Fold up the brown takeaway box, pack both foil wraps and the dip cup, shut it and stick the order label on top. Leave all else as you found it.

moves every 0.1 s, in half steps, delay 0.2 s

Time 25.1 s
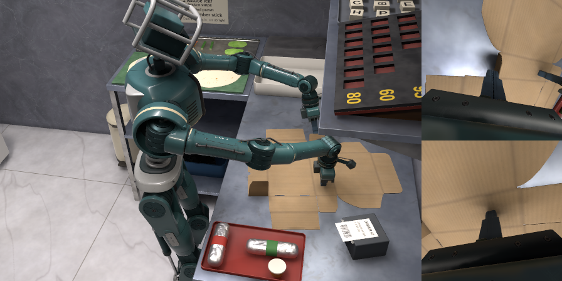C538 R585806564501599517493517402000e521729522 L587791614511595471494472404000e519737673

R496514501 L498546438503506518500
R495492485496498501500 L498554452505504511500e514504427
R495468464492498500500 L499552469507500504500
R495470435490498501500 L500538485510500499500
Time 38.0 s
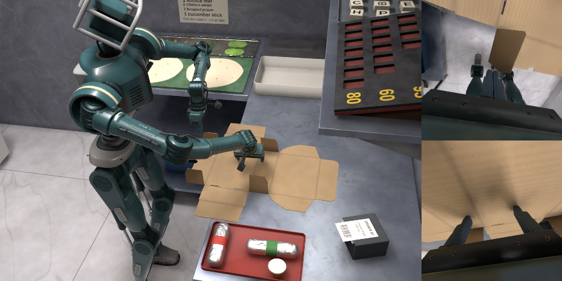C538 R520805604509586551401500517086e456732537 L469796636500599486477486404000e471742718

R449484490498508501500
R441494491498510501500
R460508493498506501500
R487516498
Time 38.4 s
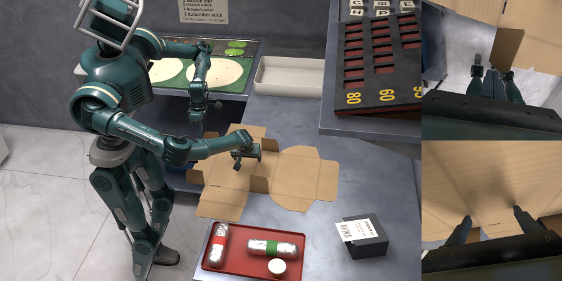C538 R510803602511586549403500522086e453727527 L469796635500599486477486404000e471742718

R500520500
R500518500
R500522500
R500526500
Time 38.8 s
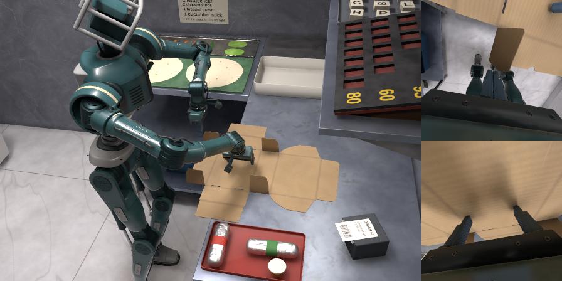C538 R509805602511586549403500523086e453728527 L469796635500599486477486404000e471742718

R500528500
hold
hold
hold
hold
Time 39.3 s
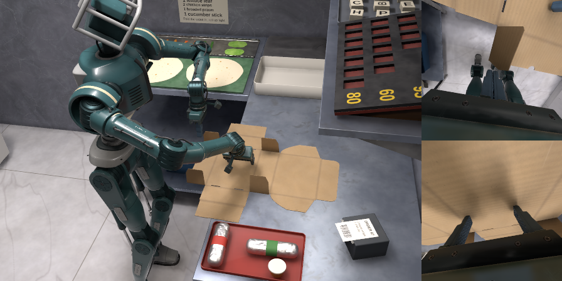C538 R509805602512586549403500523086e453729527 L468796635500599486477486404000e471742718

L502502499
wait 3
L493524504504504501500
L489542505511506501500
L503524503509504502500
L523492499503502503500
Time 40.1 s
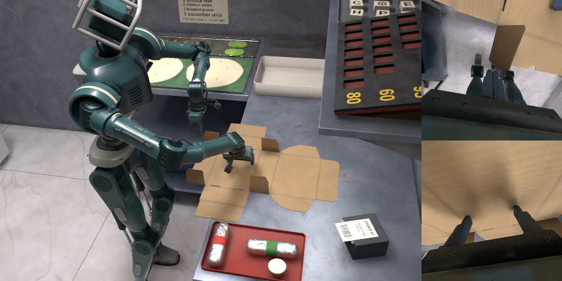C538 R509805602512586549403500523086e453729527 L467801636500599490475490404000e471744717

L530468495502500506500
L529458493502500508500
L533454490502500508500
L540454488502500508500
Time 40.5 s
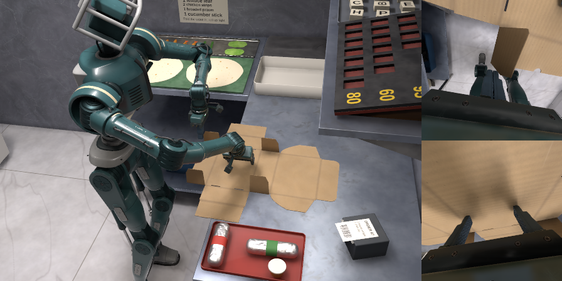C538 R509805602512586549403500523086e453729527 L471795635496600492474491404000e474742715

L550460487502500508500
L560468484502502508500
L569480479502502508500
L573492480502500508500
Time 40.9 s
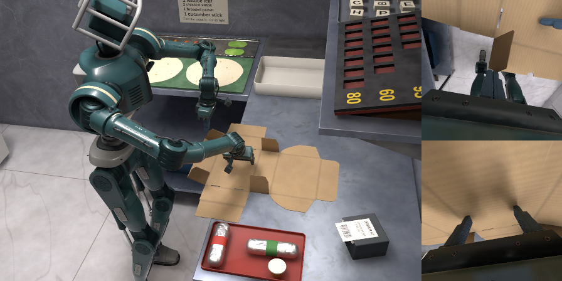C538 R509805602512586549403500523086e453729527 L480786633489599494474491404000e478737711

L570504481502500508500
L564514483502500508500e517494466
L556520485502500506500
L548524488501500504500
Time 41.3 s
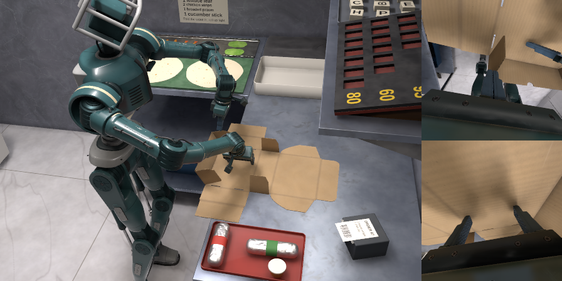C538 R509805602512586549403500523086e453729527 L493785629484599495474491404000e482736703

L537522491501500504500
L531512493500500500500
L541488496496498487500
L552466499490496474500
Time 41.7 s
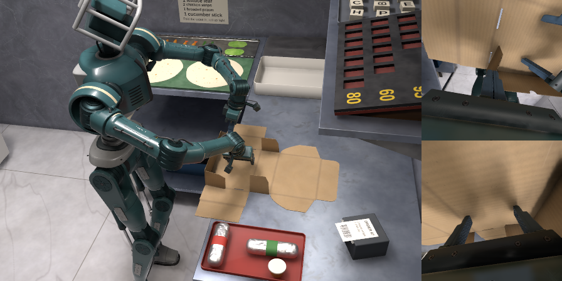C538 R509805602512586549403500523086e453729527 L502788627480598496474491404000e484736698

L569460494489496470500
L585472485491494471500
L597488475494494475500
L602498471495494476500e514488462
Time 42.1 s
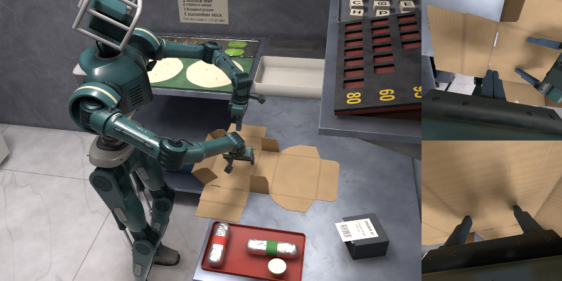C538 R509805602512586549403500523086e453729527 L516781625501599489475490404000e485732699

L604504471496494478500e513488459
L604504471496494478500e511494453
L603506469496494478500e509496447
L600510470496496478500e510494443
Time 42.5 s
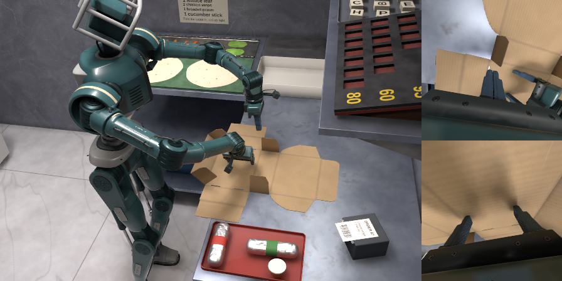C538 R509805602512586549403500523086e453729527 L538780619518598487478491403000e488730689

L580534474498500486500
L556564477
L528588483501506504500
L507592489502510508500
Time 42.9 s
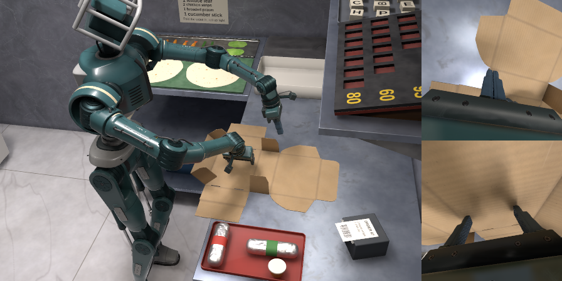C538 R509805602512586549403500523086e453729527 L555787614527595485478491403000e489731676

L487556500502508506500
L476508509
L473478514499500498500
L474466510
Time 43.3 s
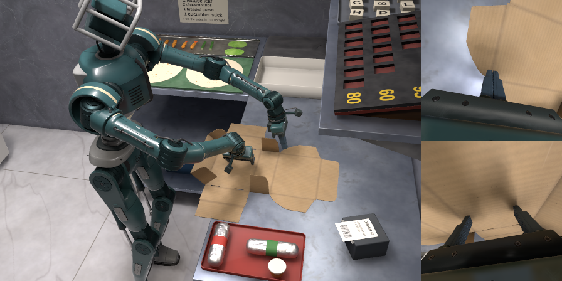C538 R509805602512586549403500523086e453729527 L553797613523596485474491404000e487736674

L471464509499500498500
L467464508e501484546
L457468511499498498500
L452474512499500498500
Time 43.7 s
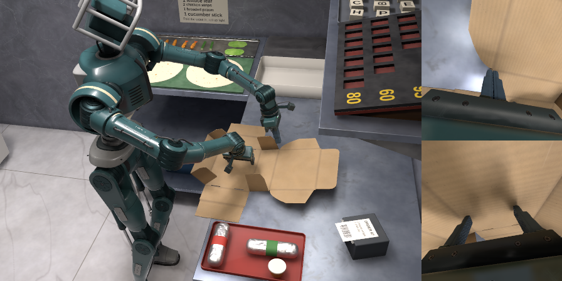C538 R509805602512586549403500523086e453729527 L546789615526595485474492404000e487734684

L446486514498500499500
L442494515498500499500
L442504515499500498500
L448512516
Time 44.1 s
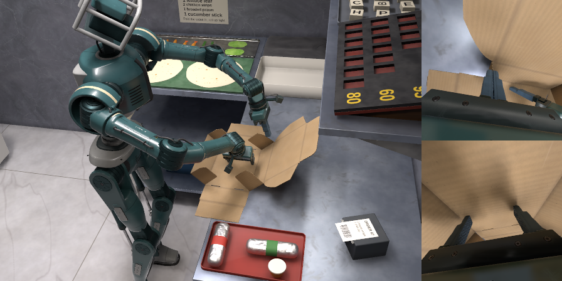C538 R509805602512586549403500523086e453729527 L536784618529594484474491404000e485734695

L454520514500500500500
L459524510
L467526508500500500500e491508517
L475524506e493504512
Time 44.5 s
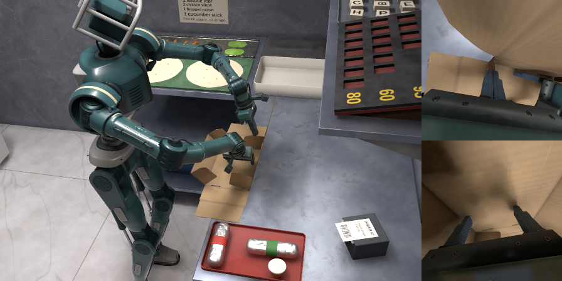C538 R509805602512586549403500523086e453729527 L523787621531594483474492404000e483736702

L482522503
L488522502
hold
hold
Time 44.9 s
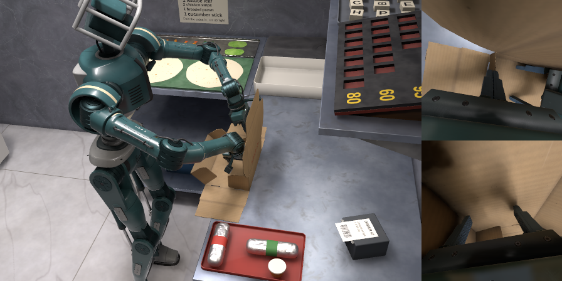C538 R509805602512586549403500523086e453729527 L520788622533593483475491404000e482736703

R481494508498502501474
R462464513498506501500
R446444502e486444460
R435448478502500499500e471446446
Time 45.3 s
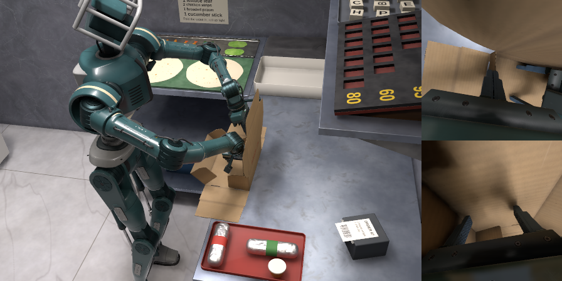C538 R505802603512587549403499525074e452725524 L520788622532593483474491404000e482736704

R430462461e456460436
R431474452502500499500
R435488442
R443502436
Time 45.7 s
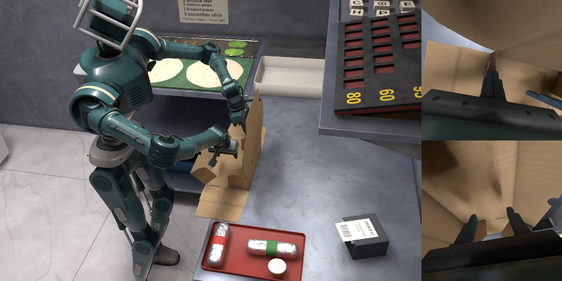C538 R490793595514586549403500526060e444716511 L520788622532593483474491404000e482737704

R459532448
R479554465
R513544475
R538526480
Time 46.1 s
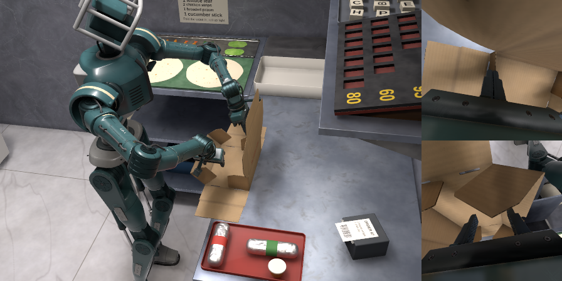C538 R481798584514586550403501526060e434717503 L520788622532593483474491404000e482737704

R550524485
R548526488
R543526489
R537524491
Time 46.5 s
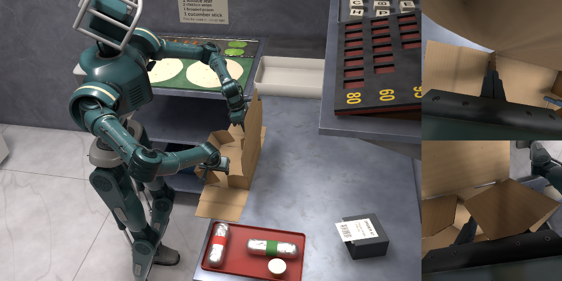C538 R491801580513586549403500526060e436720505 L520788622532593483474491404000e482737704

R534524494
R534522494
R527522494
R519526494
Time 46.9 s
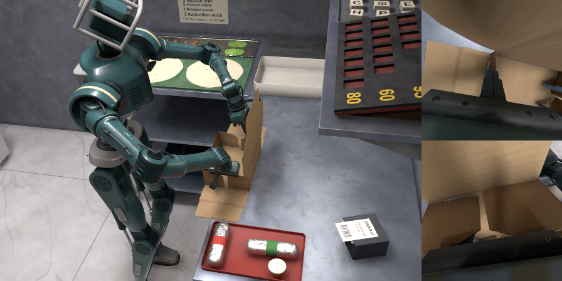C538 R498805579512586549403499525060e439725509 L520788622532593483474491404000e482737704

R513532496
R513536496
R511538497
hold
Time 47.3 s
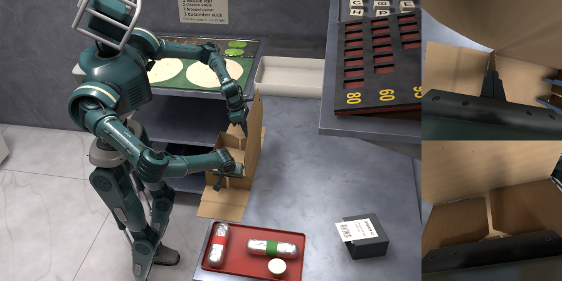C538 R499805578513586549403500525060e440726510 L519788622533593483474491404000e482737703

hold
R510536497 L500488508493490506540
R510534497 L494464523484480511540
R505532496e504506505 L482472545478478511540
R503530497e504506505 L463500563476478509540
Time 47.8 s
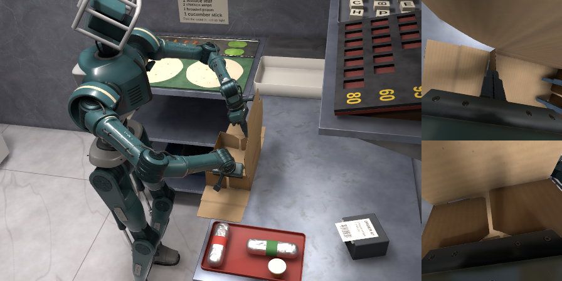C538 R499805578513586550403500525060e440726509 L518786624531593481480487403009e480736708

Re502516506 L455514572476478509500
L453516573476480509500
L452520571476480509500
L451526567476480509500
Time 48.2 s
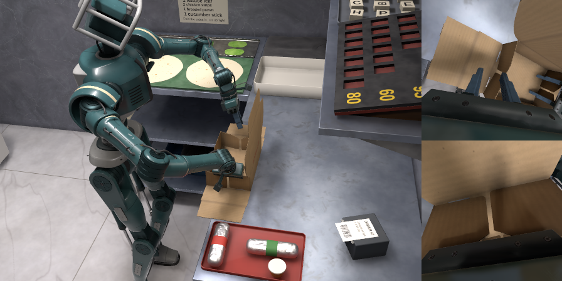C538 R500805578513586550403500525060e440725509 L508785640529590467499466406049e466735728

L449538559475480507500
L448550551476480505500
L450560542478480504500
L452566535481480506500
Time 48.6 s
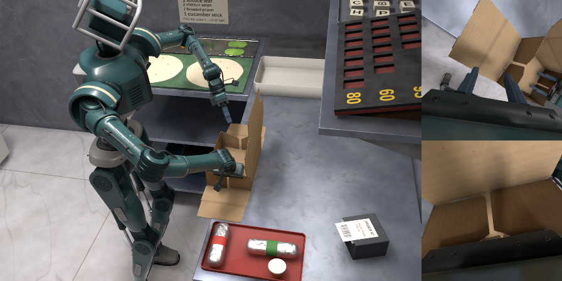C538 R500805578513586550403500525060e440725509 L496793653532584456515449415053e448728744

L458572527483484505500
L470578519484486503500
L492584502487490500500
L516586485491496498500e511564476
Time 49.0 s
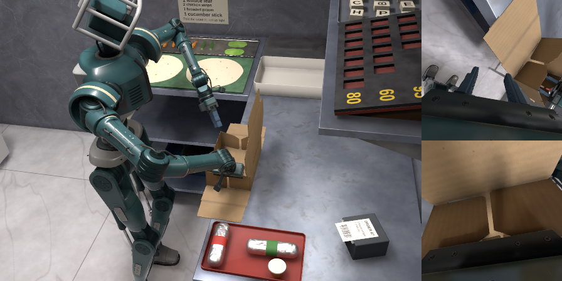C538 R500805578513586550403500525060e440725509 L487806660535579449525440424053e441728747

L544572466e529566464
L558544457499498498500e538554459
L541488469
L517440487
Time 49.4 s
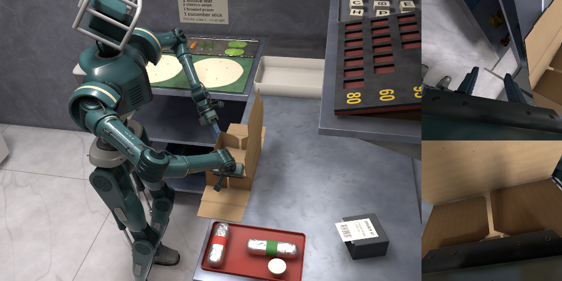C538 R500805578513586550403500525060e440725509 L494823654538575446527435429053e446741740

L505426496
L507430494500502500500
L510434491502508499500
L511436488503516497500
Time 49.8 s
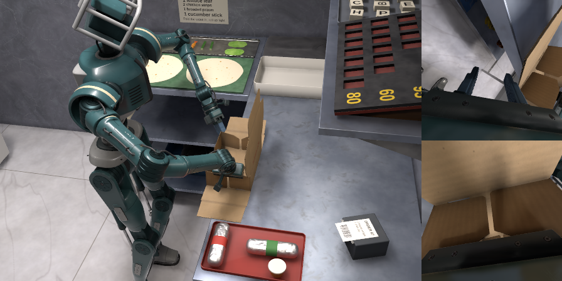C538 R500805578514586550403500526060e440725509 L495809652539575446527435429053e447734743

R499530498 L511446486505520496500
L508458485505520496500
L508464485503518495500
L511466486503518495500
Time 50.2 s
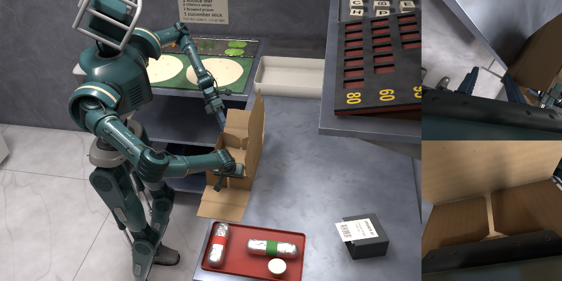C538 R500805578514586550403500526060e440725509 L496796649533576444515437424053e449728744

L511466482503520495500
L512468478503520495500
L513468475503518495500
L517468472503520495500
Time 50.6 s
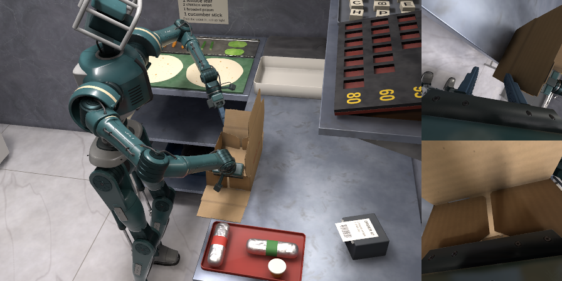C538 R500805578514586550403500526060e440725509 L498788646528576441501438421053e451726743

L522470454504526493500
L529474435503528491500
L527492423503518495500e561522446
L523514424506506498500
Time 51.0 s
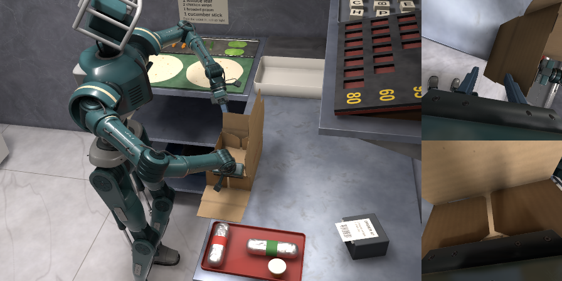C538 R500805578514586550403500526060e440725509 L502781636521576439483441421053e459728737

L525536436509498495500
L529548452512494490500
L527542471519496488500
L521530487530498487500
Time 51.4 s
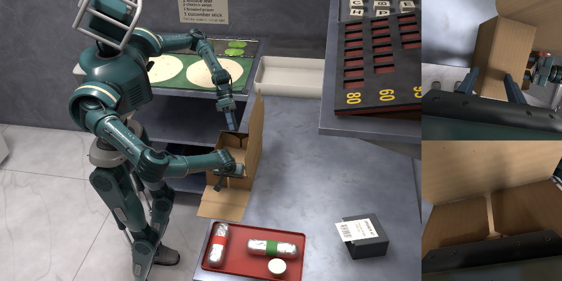C538 R500805578514586550403500526060e440725509 L506786624523578442480446419053e470735724

L517522493534498488500
L517522493536496487500
L517530495536498487500
L518538497536500487500e528504441
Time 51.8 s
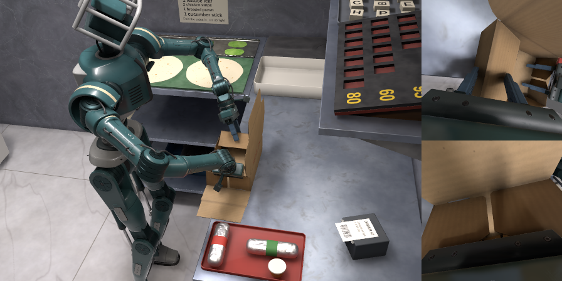C538 R500805578514586550403500526060e440725509 L510792620533587463477470407053e477737713

L518542497535500485500e525506438
L517538495531498486500e520508442
L511524497519498492500
L506510498508500498500
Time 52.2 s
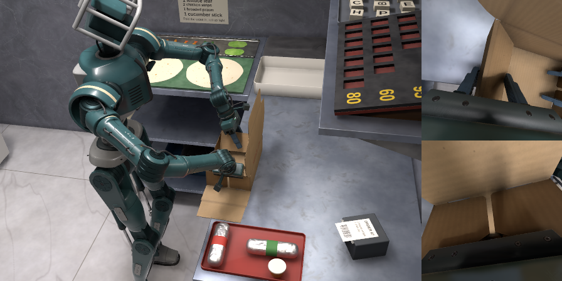C538 R500805578514586550403500526060e440725509 L513799620541590484476494403053e482739700

hold
hold
hold
hold
L502506499
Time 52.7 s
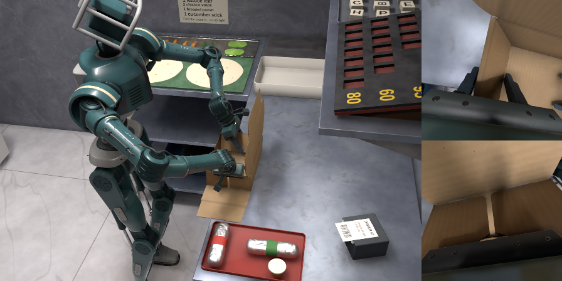C538 R500805578514586550403500526060e440725509 L514800620543590490476500403053e483739699

hold
hold
L504504499
hold
hold
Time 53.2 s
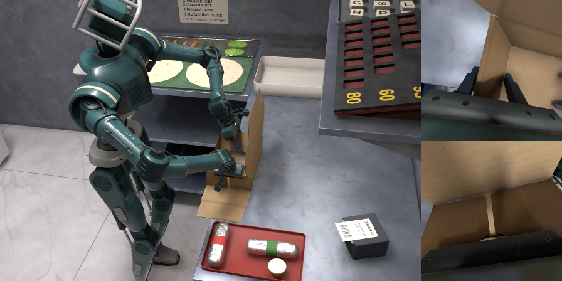C538 R500805578514586550403500526060e440725509 L513801620543590489476500403053e482739699

L506504505501502502460
L509504510501504502460
L510506514500502500460
L508506512500500500464
L505508511
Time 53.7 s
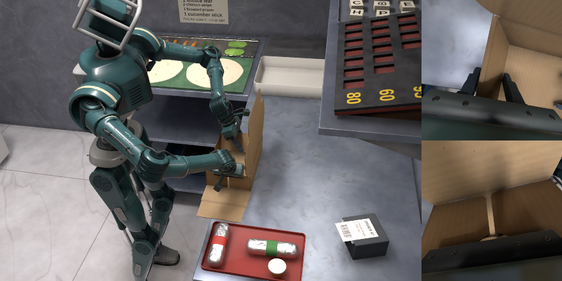C538 R500805578514586550403500526060e440725509 L514801621542590489475500403037e482739701

L504508507
L504510505
L501512496
hold
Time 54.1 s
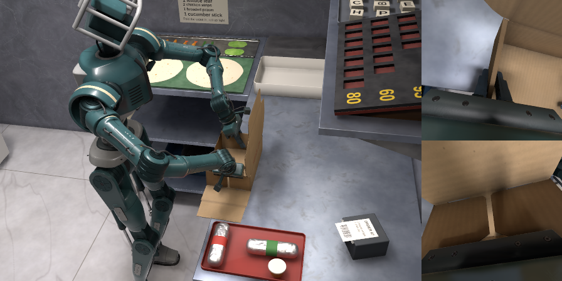C538 R500805578514586550403500526060e440725509 L515801624543590489475500403006e481739703

L500516494
L500518492
L500522492
L500526492
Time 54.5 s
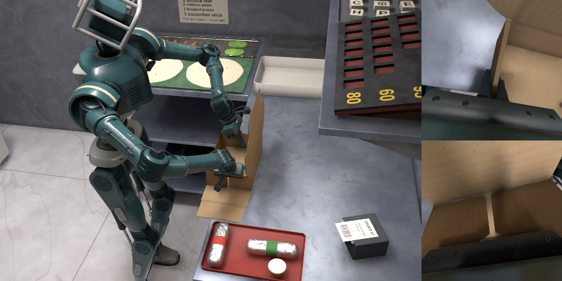C538 R500805578514586550403500526060e440725509 L515801624543590489475500403006e481739703

L500530492
L500534492
L500536492
hold
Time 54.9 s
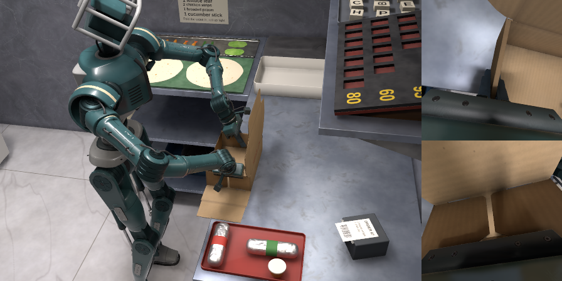C538 R500805578514586550403500526060e440725509 L515803624543589489475501403006e481739702

hold
R501494498498498501494
R503458495498496499500
R503432495498490488500
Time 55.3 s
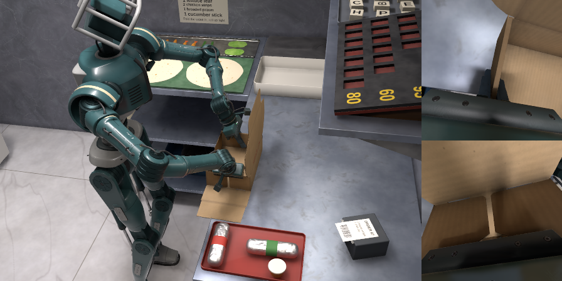C538 R499805578513586549403500526060e440724509 L515803624543590489475500403007e481740702

R493430492494482479500
R488436489491478476500
R485442484491478476500
R472458471491478476500
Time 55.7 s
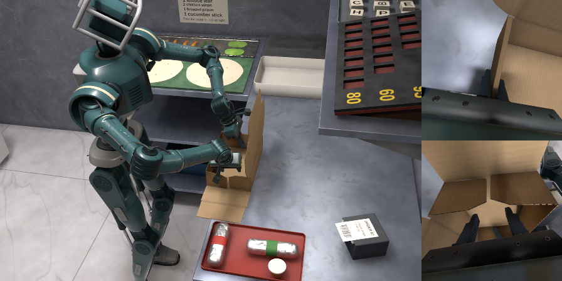C538 R497788576520586547402516512054e435716504 L515803623543590489475500403006e481740702

R458474458489478476500e440472460
R443488444487480477500
R435498436484482475500
R432504435484482475500
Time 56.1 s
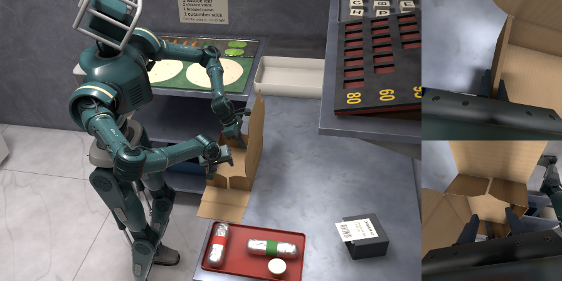C538 R486783565530586542407535494054e421710495 L515803623543590489475500403006e481740702

R433506437485482477500
R437518444483482478500
R441532455483482478500
R447548470483482478500
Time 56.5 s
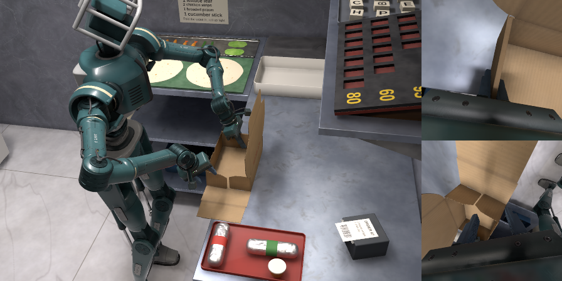C538 R472785552540584537417550476054e398712488 L515803623543590489475500403006e481740702

R452562479481482479500
R455570482481482479500
R458568485482484480500
R472548492488490487500
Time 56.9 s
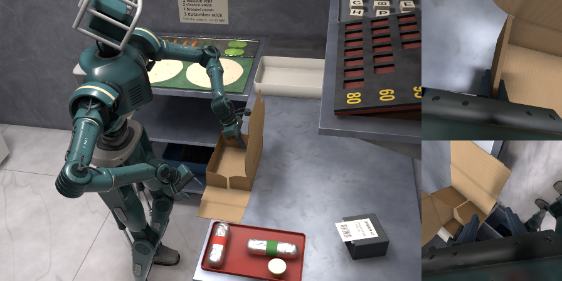C538 R462796548549581532429558461054e385715487 L515803623543590489475500403006e481740702

R488524495494496493500
R497516497497498497500
R499514496498498499500
R499514498498498499500
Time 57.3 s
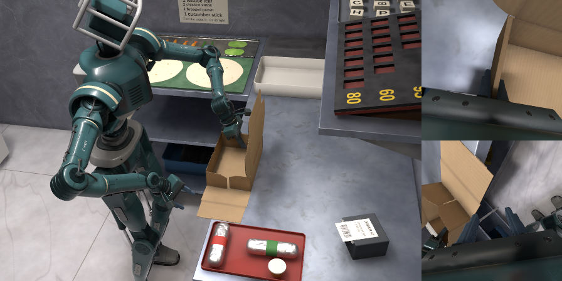C538 R457803547553579529436561453054e383717488 L515803623543590489475500403006e481740702

R498516499497498497500
R498516499497498497500e494512502
R498514499499498496500e489516503
R497514497498498499500e486514502
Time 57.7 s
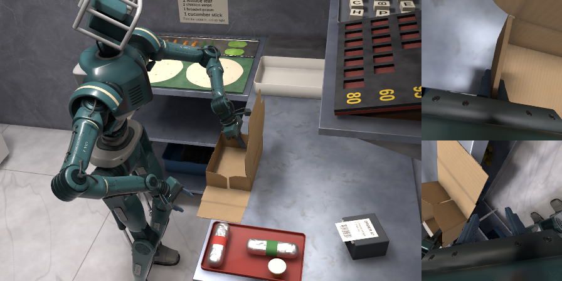C538 R456807547555579529438561451054e383719488 L515803623543590489475500403006e481740702

R499514498498496499500e485520505
R498514501499496496500e481522506
R497516497497498497500e479522506 L498528499
R503526495497500497500e482534510
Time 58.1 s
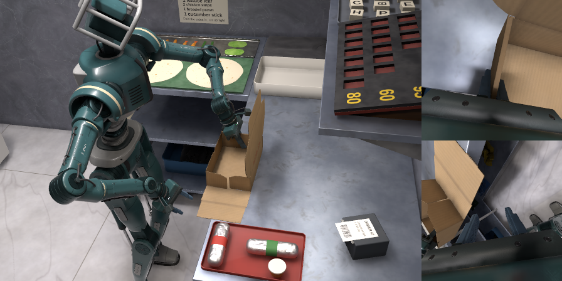C538 R455809547556577529441562448054e379723489 L515803623543590489475500403006e481740702

R510540499501502498500e483550513
R515548502503502497500e490556516
R520550502503502497500e495556518
R543548504e509566522
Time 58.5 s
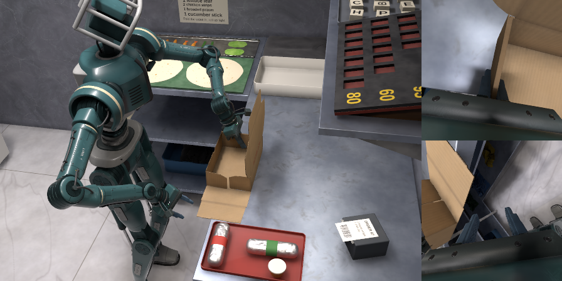C538 R457818546558576529442564449054e376733491 L515803623543590489475500403006e481740702

R567542507e523574529
R557500508499500498500e515542516
R525448505
R505426503
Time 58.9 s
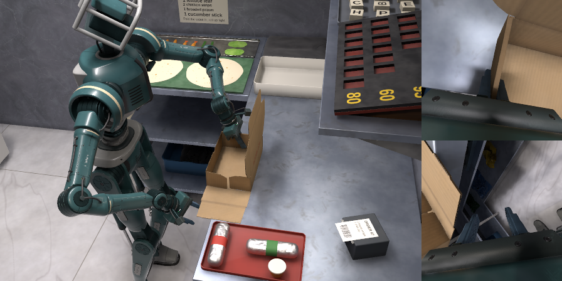C538 R467823548559575529443565450054e379746496 L515803623543590489475500403006e481739702

R507428502
R510432505498494501500
R512432507496486499500
R512442507496482499500
